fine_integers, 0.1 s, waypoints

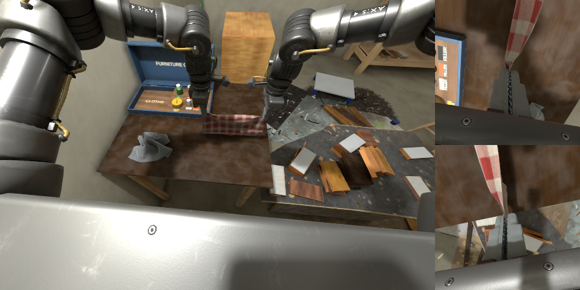R 541 -152 151, 0 0 -100, 100 0 0, 3. L 544 97 150, -1 0 -100, -100 2 1, 2. Head 5 58. Camera 119 6 586, 53 5 -85, 9 -100 0
54149,-15155,15088,22218,22205,-16,295,54404,9725,14992,21956,-22363,-18,197,856,10139

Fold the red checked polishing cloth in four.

55867,-14992,16995,22223,22227,-11,532,56009,9957,16911,21858,-22507,23,0,957,10126
